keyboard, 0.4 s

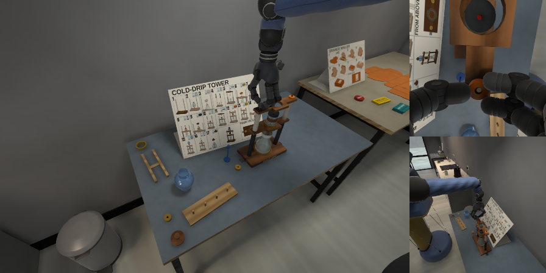R 230 437 654, 5 100 -6, 46 -8 -88, 11, tips 0 -19 159, 15 15 160, -15 15 160. Base. Head -10 43. Camera 774, 0 69 73, 100 0 0

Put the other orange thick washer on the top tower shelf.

> f9 s1 x11
